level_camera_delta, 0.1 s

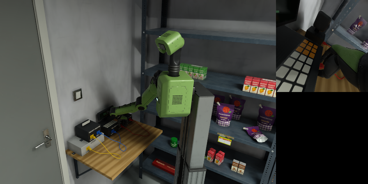R -136 1007 1642, 0 100 2, 67 -1 74, 29, tips 15 25 124, 21 68 125, 4 69 125, -13 68 122. Base. Camera 1057, 0 38 93, 100 -1 0

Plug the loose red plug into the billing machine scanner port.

R500497499501500500503t500497500i500503500m500503500r500504500 B500500500
